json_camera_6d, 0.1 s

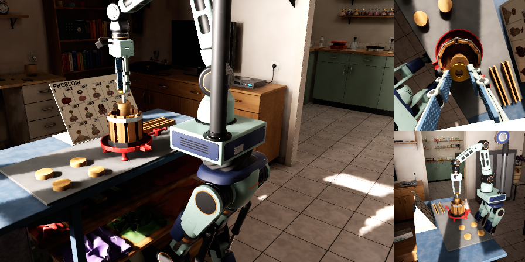R -296 -181 1327, -1 94 33, -63 -26 73, 38. Base. Camera 1363, 1 -94 -33
{"arm": {"position": [-0.296, -0.181, 1.327], "rotation": [-0.775, 0.199, -0.600, -0.632, -0.265, 0.728], "gripper": 0.038}, "base": [0.000, 0.000, 0.000]}

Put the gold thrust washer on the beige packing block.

{"arm": {"position": [-0.297, -0.176, 1.328], "rotation": [-0.775, 0.199, -0.600, -0.632, -0.265, 0.728], "gripper": 0.024}, "base": [0.000, 0.000, 0.000]}
